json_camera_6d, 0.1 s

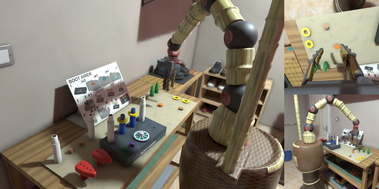R 178 -57 1413, -6 90 44, -62 31 -72, 64. Camera 741, 6 -89 -45
{"arm": {"position": [0.178, -0.057, 1.413], "rotation": [0.784, 0.313, -0.536, -0.618, 0.309, -0.723], "gripper": 0.064}}

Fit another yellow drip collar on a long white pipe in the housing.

{"arm": {"position": [0.206, -0.046, 1.465], "rotation": [0.784, 0.316, -0.535, -0.619, 0.318, -0.718], "gripper": 0.064}}
